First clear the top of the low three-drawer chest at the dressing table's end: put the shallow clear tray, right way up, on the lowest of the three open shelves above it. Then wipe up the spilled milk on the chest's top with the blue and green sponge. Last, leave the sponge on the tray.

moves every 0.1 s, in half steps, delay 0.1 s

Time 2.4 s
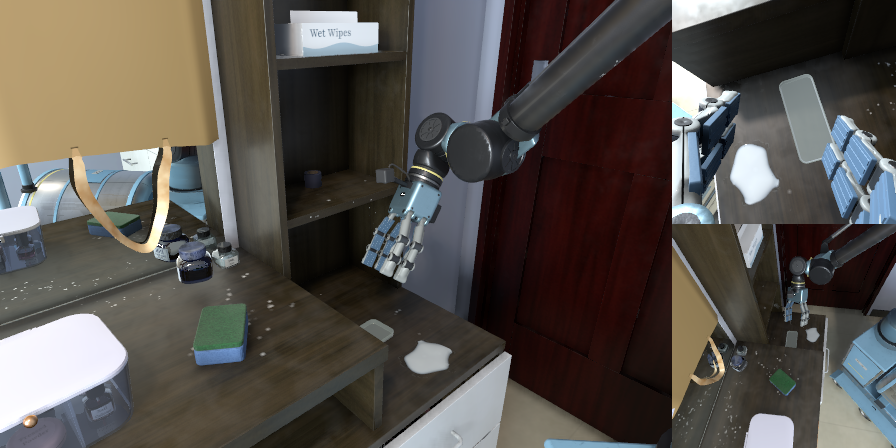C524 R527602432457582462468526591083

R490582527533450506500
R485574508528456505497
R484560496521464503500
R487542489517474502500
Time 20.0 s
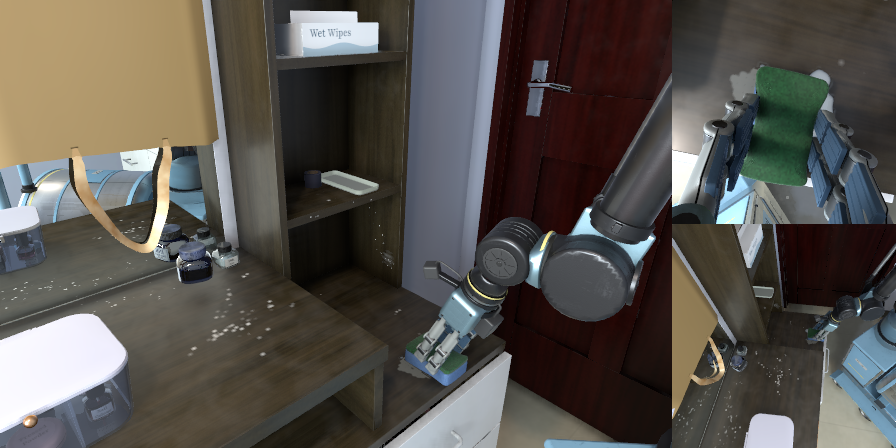C524 R551632411474592529576501565052

R532500529
R532500527
R532500527
R532500529
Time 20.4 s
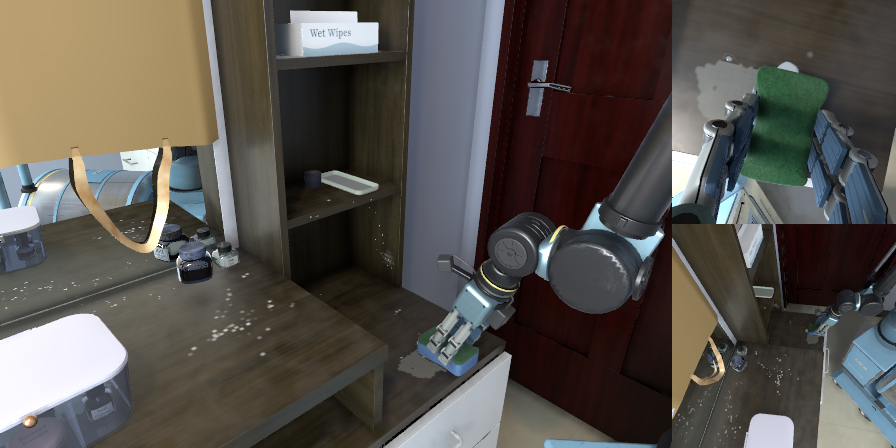C524 R557632417474592530576501565052

R528500530
R511500534
R490498540
R470500535
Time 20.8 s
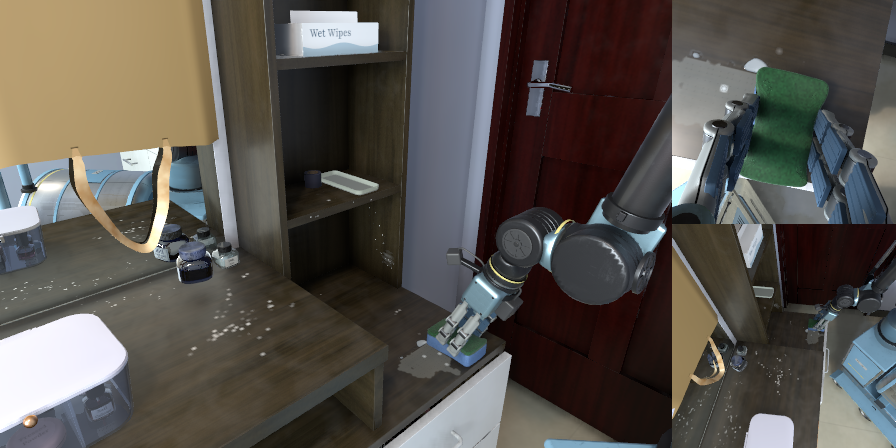C524 R561632423474592530576501565052

R462500520
R453500495
R450500476
R449500461
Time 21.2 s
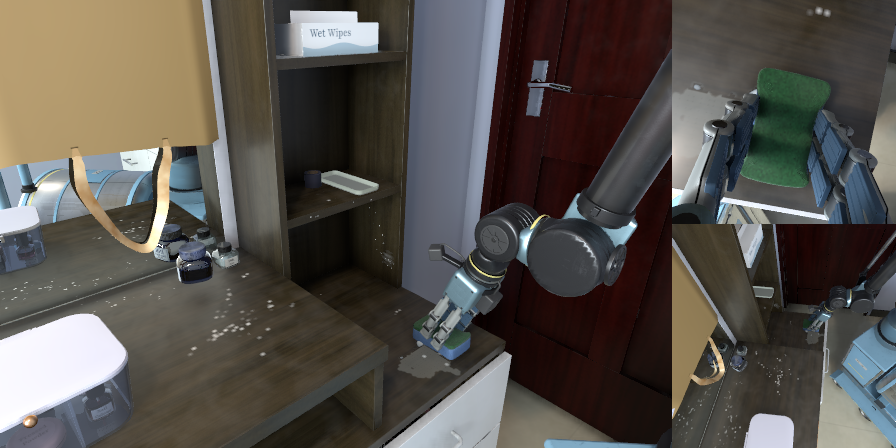C524 R554632426475592530576500565052

R450500457
R448500458
R448500458
R447500456
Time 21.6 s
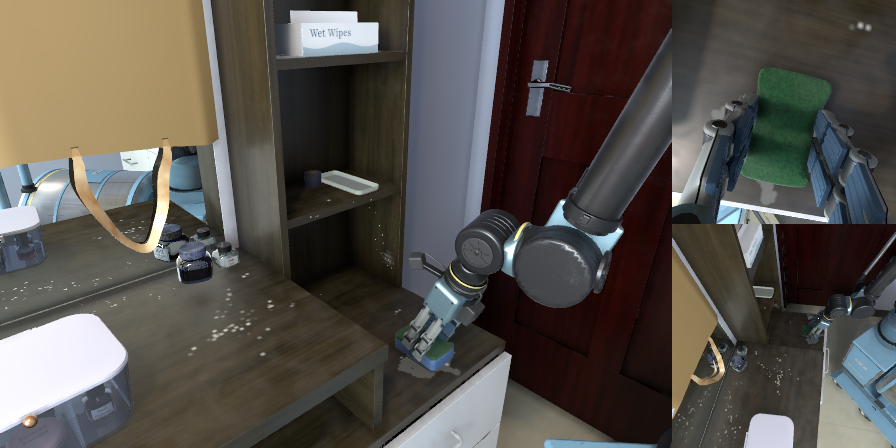C524 R544632418475592531576499564052

R450500457
R455500462
R463500468
R476500479
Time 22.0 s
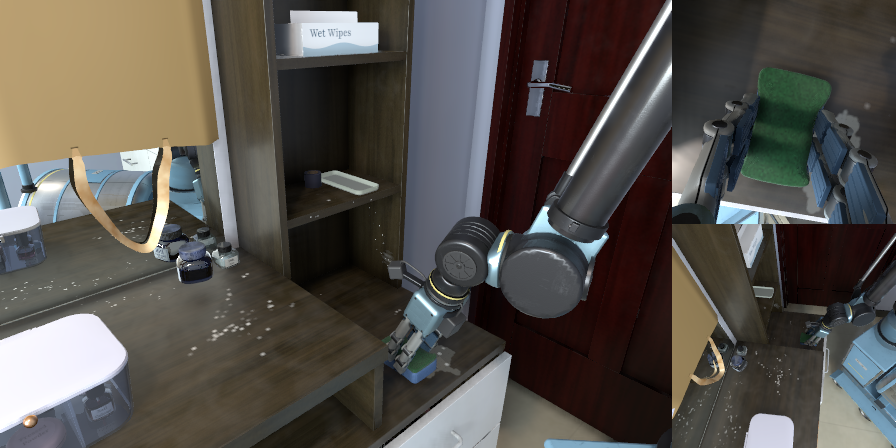C524 R535632411475592531576499564052

R489500488
hold
hold
hold
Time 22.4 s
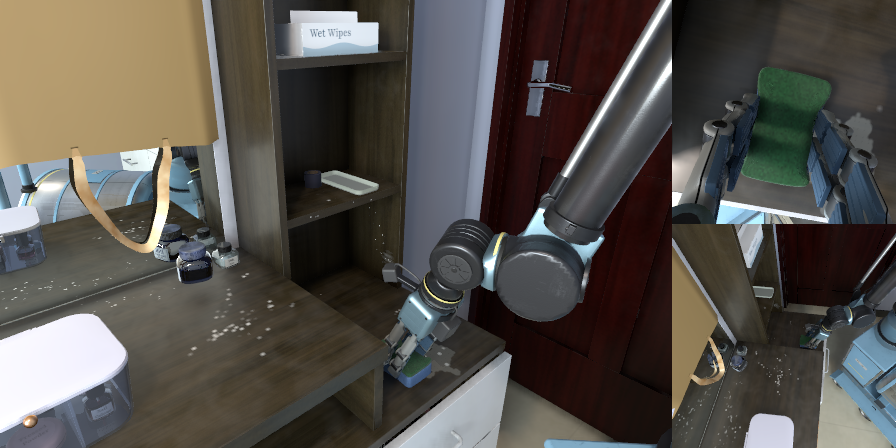C524 R533632409475592530576500565052

R498480499
R499460502
R501438510
R502426524500500502500
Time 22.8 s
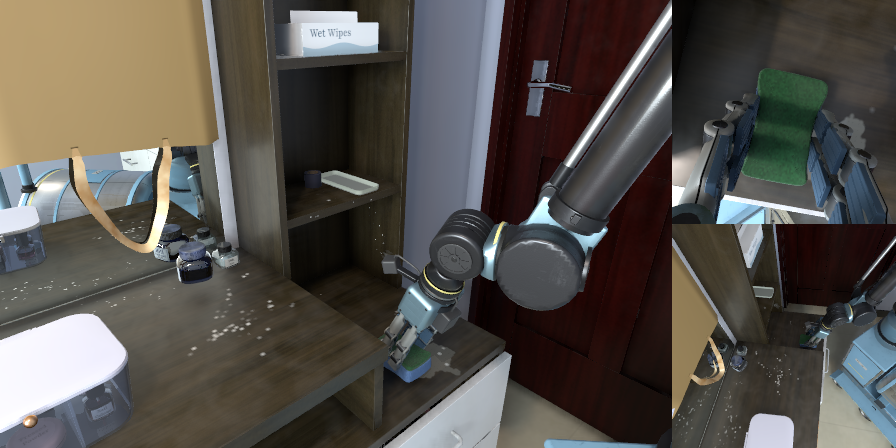C524 R533627410475592530576500565052

R506414538503500503500
R507406552
R509402558505500503500
R507402560505500503500
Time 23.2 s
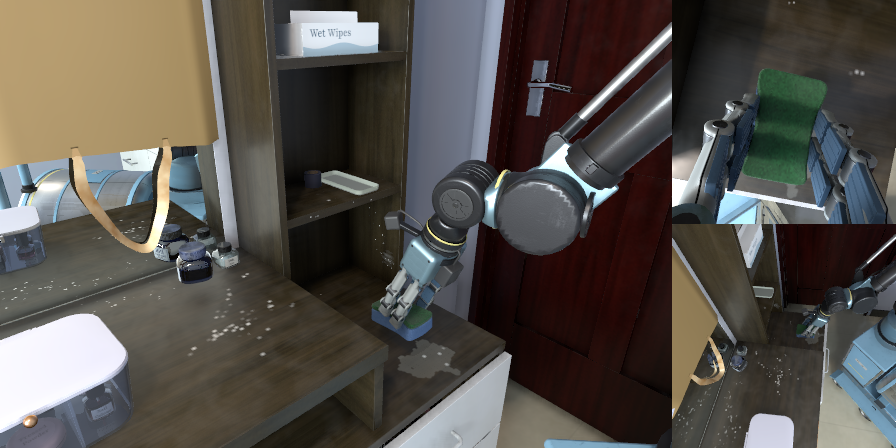C524 R534610419474592530576500565052

R507402560505500503500
R507402560505502503500
R507402558505502505500
R507402558505500505500
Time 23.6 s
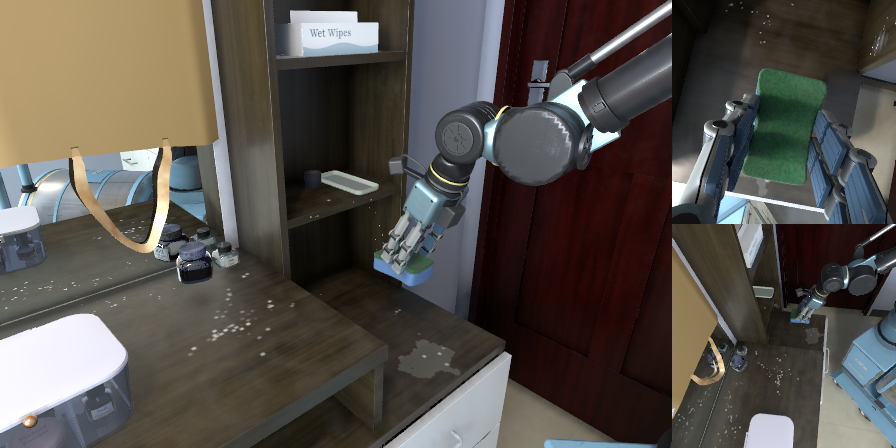C524 R536591431473591532576500565052

R507402560505500503500
R505402561505500503500
R499406554505500503500
R493416547505500503500
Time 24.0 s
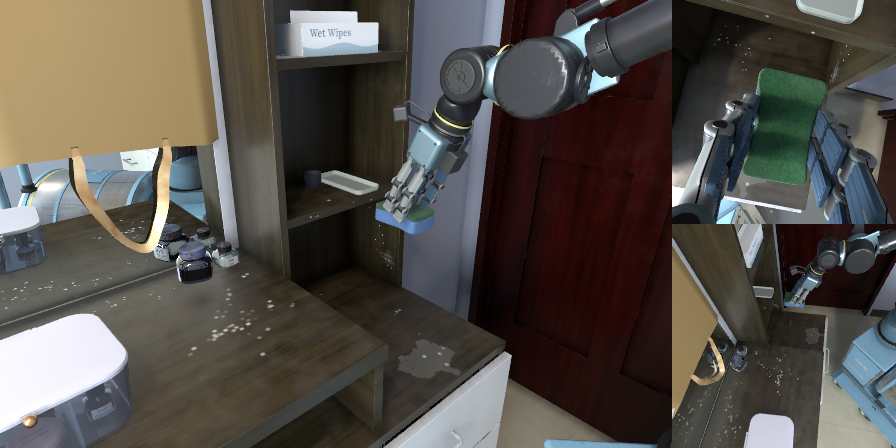C524 R538571443470589533576501565052

R490436534
R489456521504502501500
R492476508
hold
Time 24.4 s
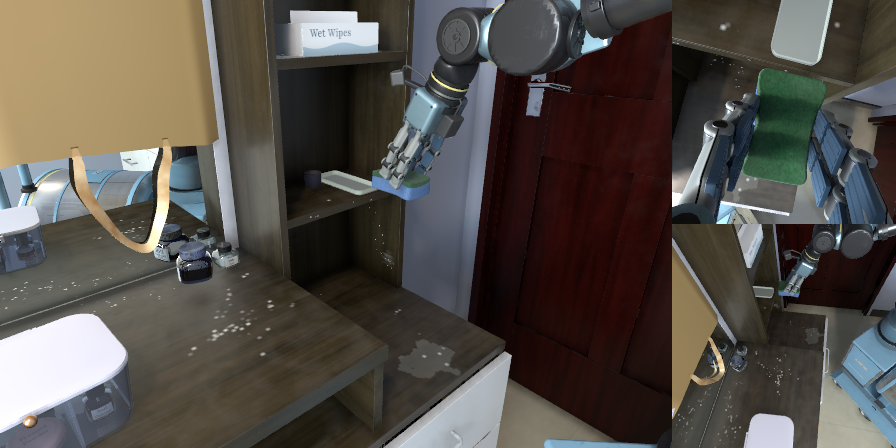C524 R536560449470589535577500564052

R498496499
hold
hold
R485500514
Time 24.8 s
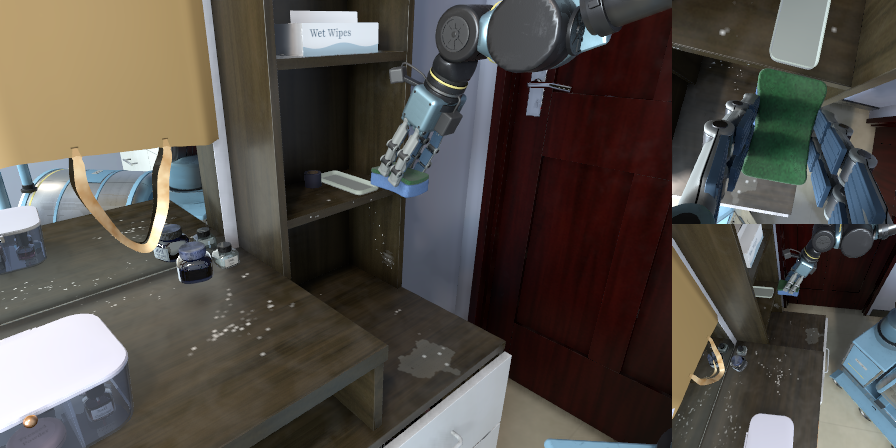C524 R536559449470588536577500564052

R469500533502500501500
R450502556503500503500
R443502566503500503500
R436502574503500503500
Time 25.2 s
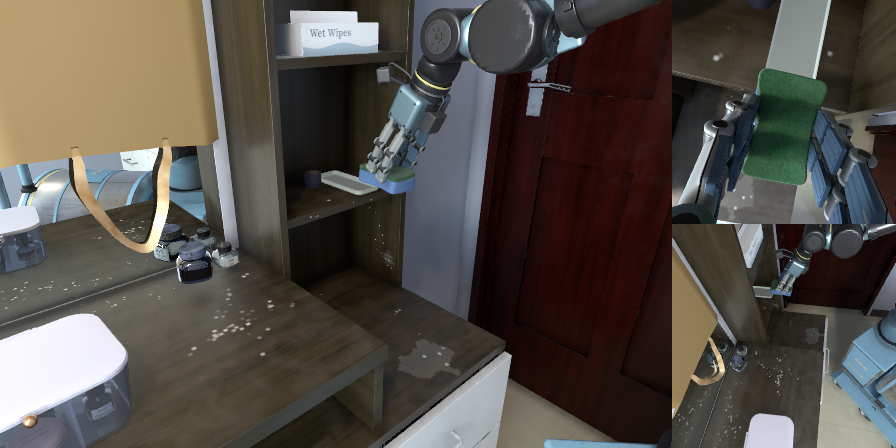C524 R529560458469587537577500564052

R438502572505500503500
R447506559
R458510546
R475516525500500500500
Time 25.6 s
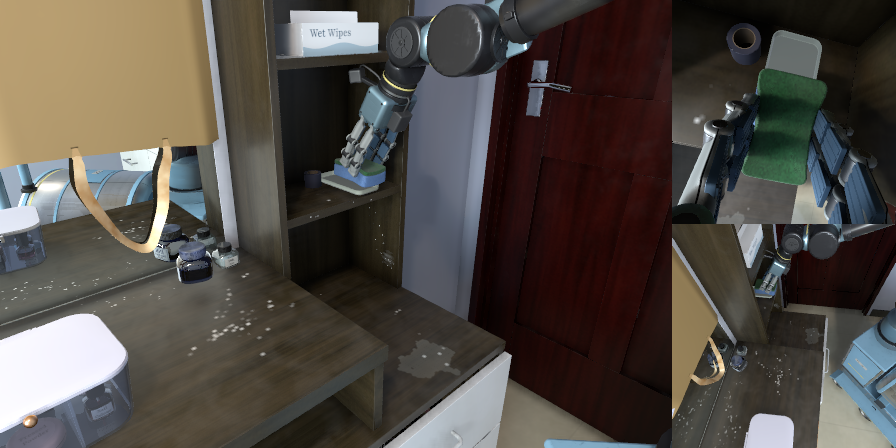C524 R518561471468586538577500564052

R488520511497500497500
R496514501
hold
hold
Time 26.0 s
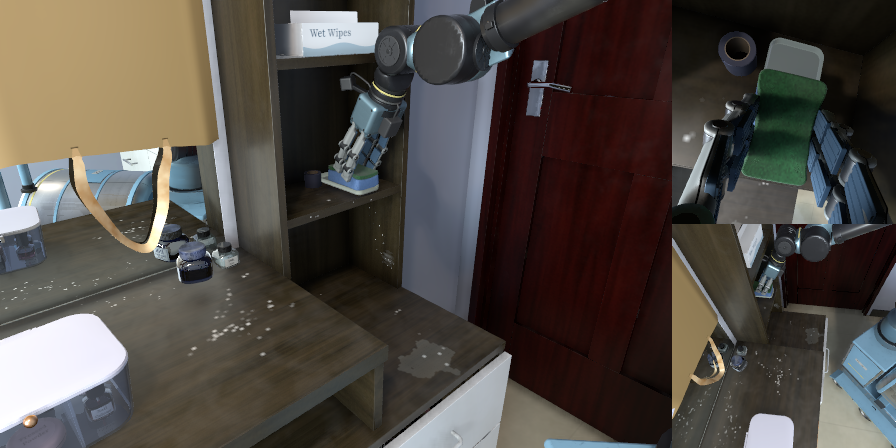C524 R515565474469587537577500564052

hold
R501498498500500500530
hold
hold
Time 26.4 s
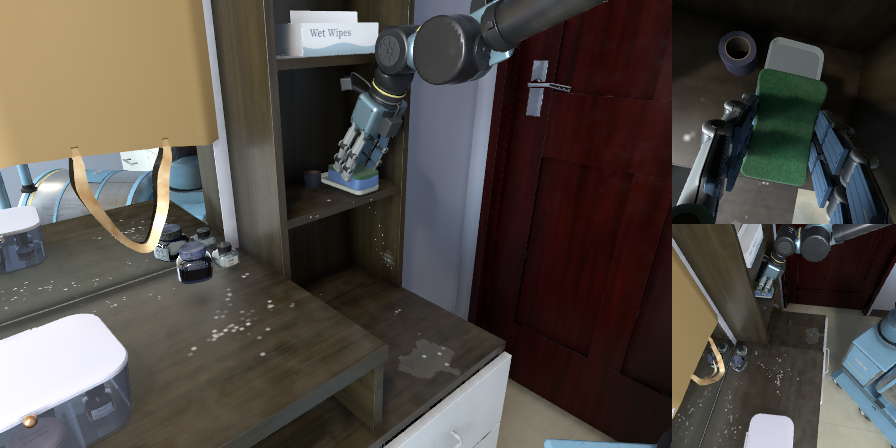C524 R516565474469587537577500564060

hold
hold
hold
R504490491
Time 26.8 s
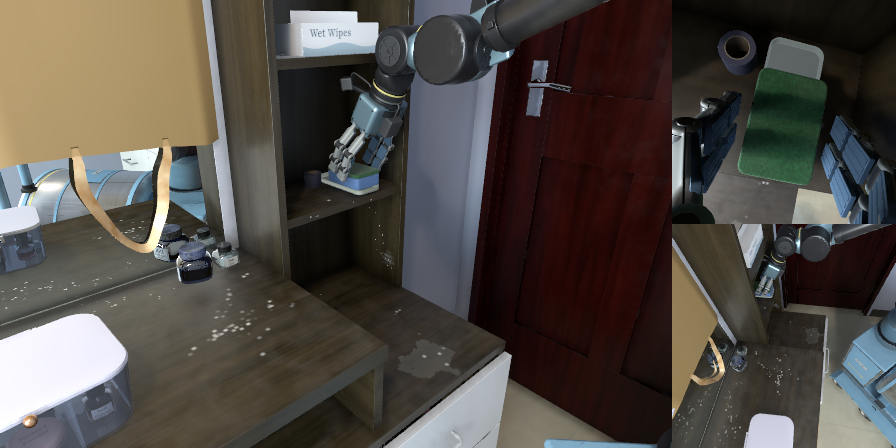C524 R516565474469587537577500564082

R513476480
R528464464500500500503
R541460450
R553464433498500499503
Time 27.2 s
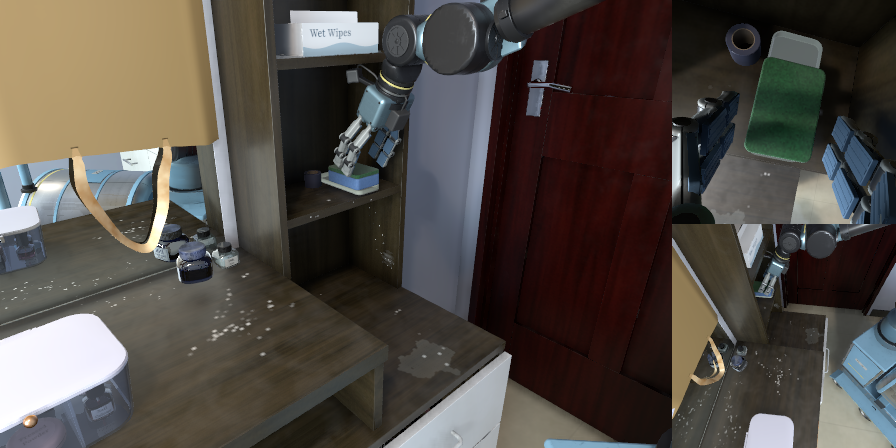C524 R519560470469588537577500564085

R564470420497500497500
R571478414495500495503
R572480411
R569482414495500497503
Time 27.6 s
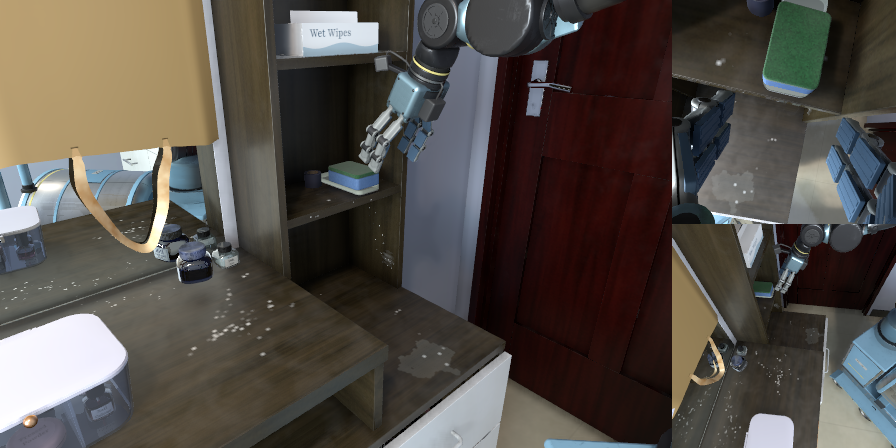C524 R532555454471589535577500564091

R567482417497500497500
R554486430497500497500
R540488448497500497500
R523492469
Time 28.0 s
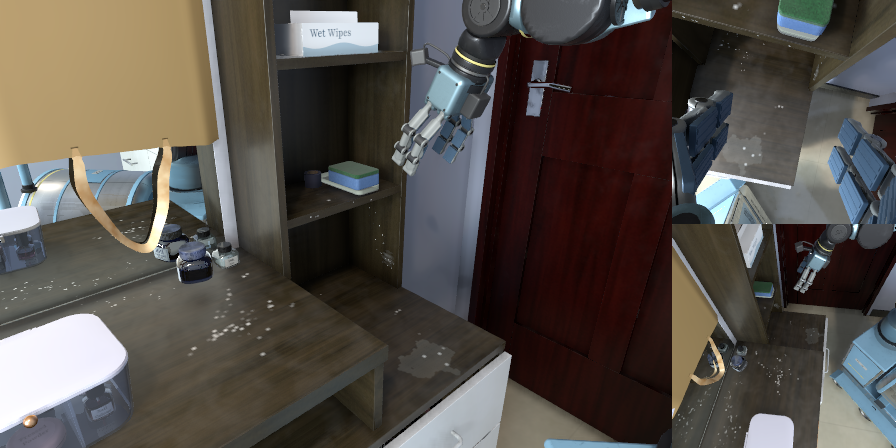C524 R545552439472590533577500564094

R509496485
hold
hold
R500498498
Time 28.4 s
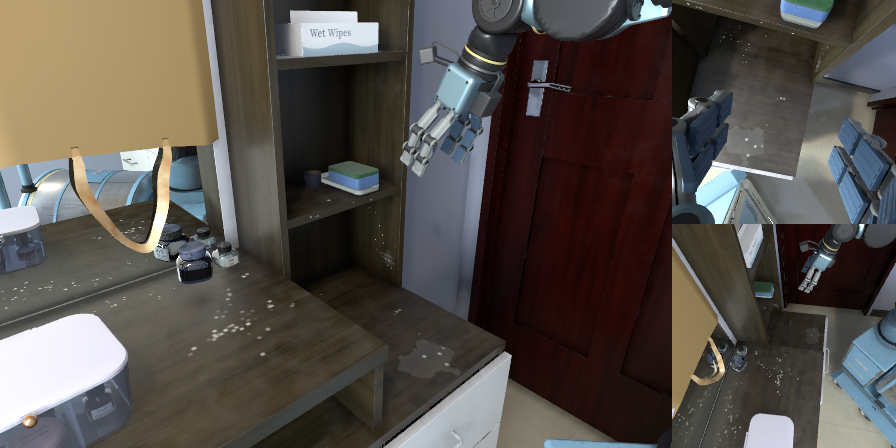C524 R547551436473590533577500564094

hold
hold
hold
hold
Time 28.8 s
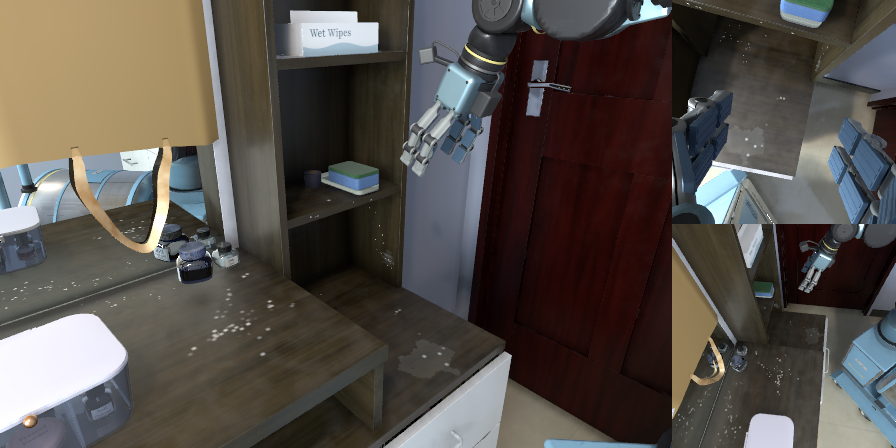C524 R547551436473591532576500564094

hold
hold
hold
hold
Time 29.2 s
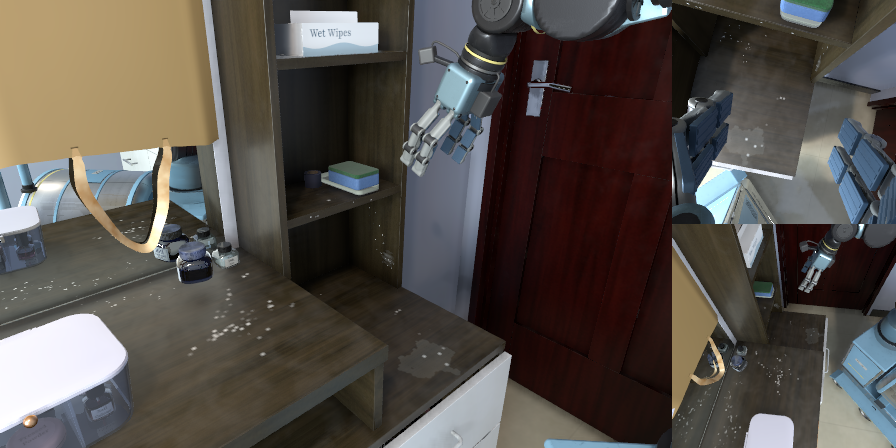C524 R547551436473591532576500564094

hold
hold
hold
hold
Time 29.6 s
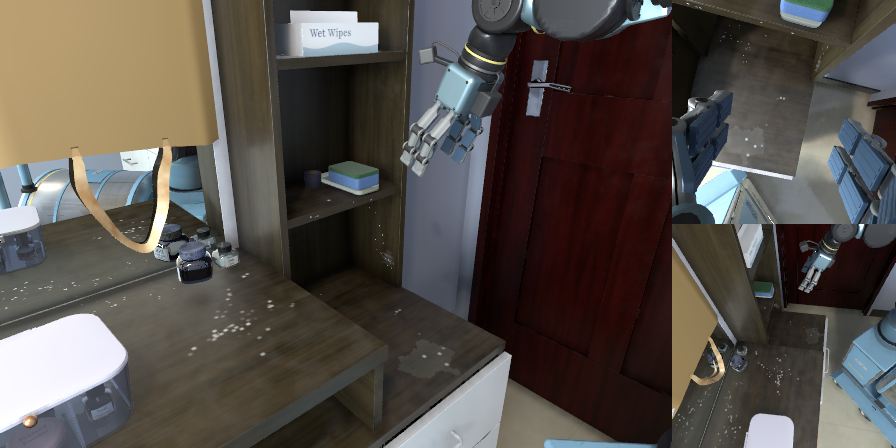C524 R547551436473591532576500564094

done
